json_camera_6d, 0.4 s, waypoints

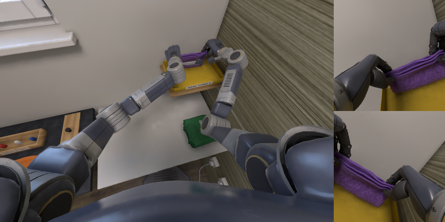R 213 -337 694, -25 -7 97, -21 -97 -13, 6, tips 16 31 125, 22 52 126, 4 52 126, -12 47 122, -28 90 109. L 58 -300 672, 14 -16 98, 22 97 13, 6, tips 16 -35 124, 21 -57 126, 4 -55 126, -13 -47 121, -28 -50 110. Base. Head -6 60. Camera 1665, 0 -50 -87
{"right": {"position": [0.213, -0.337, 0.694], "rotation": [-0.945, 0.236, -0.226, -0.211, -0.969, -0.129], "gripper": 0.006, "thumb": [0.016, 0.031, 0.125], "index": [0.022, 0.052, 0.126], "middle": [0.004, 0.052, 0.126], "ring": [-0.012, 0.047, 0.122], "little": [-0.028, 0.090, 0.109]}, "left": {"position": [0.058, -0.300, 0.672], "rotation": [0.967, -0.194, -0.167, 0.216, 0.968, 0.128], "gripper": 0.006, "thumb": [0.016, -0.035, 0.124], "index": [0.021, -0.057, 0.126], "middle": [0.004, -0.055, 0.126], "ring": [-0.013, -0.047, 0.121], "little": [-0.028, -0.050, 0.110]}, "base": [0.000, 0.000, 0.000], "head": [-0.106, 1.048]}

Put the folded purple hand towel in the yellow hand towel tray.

{"right": {"position": [0.224, -0.289, 0.697], "rotation": [-0.943, 0.236, -0.235, -0.218, -0.971, -0.099], "gripper": 0.000, "thumb": [0.016, 0.052, 0.118], "index": [0.020, 0.041, 0.122], "middle": [0.004, 0.046, 0.123], "ring": [-0.012, 0.047, 0.122], "little": [-0.028, 0.090, 0.109]}, "left": {"position": [0.069, -0.252, 0.676], "rotation": [0.966, -0.200, -0.166, 0.218, 0.971, 0.096], "gripper": 0.001, "thumb": [0.017, -0.054, 0.118], "index": [0.020, -0.045, 0.122], "middle": [0.005, -0.048, 0.123], "ring": [-0.012, -0.046, 0.121], "little": [-0.028, -0.050, 0.110]}, "base": [0.000, 0.000, 0.000], "head": [-0.106, 1.048]}
